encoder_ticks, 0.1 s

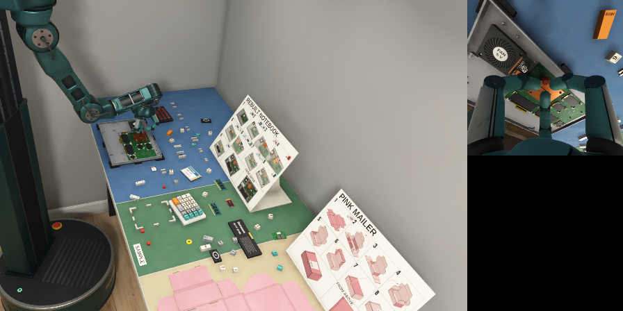R joints -40 17 83 40 -101 93, 337 305 36, 0 -1 -100, 70 -71 0, 16, tips 0 -16 136, 14 8 136, -14 8 136. Torso joints 755. Base. Camera 730 -1209 1139, 1 79 -61, 99 9 14
1594,2245,2994,2509,897,3110,16,0,-16,136,14,8,136,-14,8,136,755,0,0,2048

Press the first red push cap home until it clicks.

1594,2245,2993,2508,899,3109,15,0,-16,137,13,8,137,-13,7,137,755,0,0,2048
